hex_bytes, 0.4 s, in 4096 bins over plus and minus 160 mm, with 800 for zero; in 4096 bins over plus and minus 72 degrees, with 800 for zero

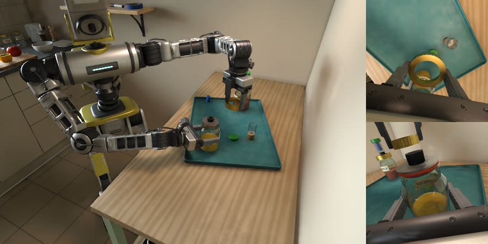R 101 546 691, 92 17 37, 37 0 -93, 79. L 197 448 764, 1 100 0, 53 0 -85, 71. Base. Camera 616, -1 58 82, 100 2 0

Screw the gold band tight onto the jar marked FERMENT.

8008008008008008006063AD83973F7FC7FB66C732800800800
